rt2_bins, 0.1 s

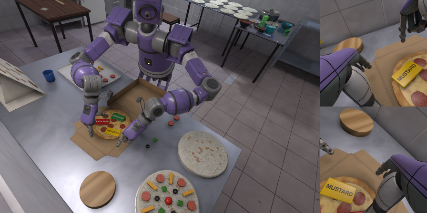R 587 -9 69, -26 9 -96, 97 0 -26, 72, tips 15 -12 123, 15 105 123, 6 44 74, -10 40 66. L 571 139 46, -6 -30 -95, -98 21 0, 72, tips 15 13 123, 15 -105 124, 6 -43 74, -10 -40 66. Base. Camera 959 380 759, -67 -18 -72, -38 92 12

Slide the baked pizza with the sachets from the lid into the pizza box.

0 126 128 124 128 128 128 63 128 128 128 128 128 128 128 128 128 128 128 128 127 128 123 128 128 128 65 128 128 128 128 128 128 128 128 128 128 128 128 128 128 128
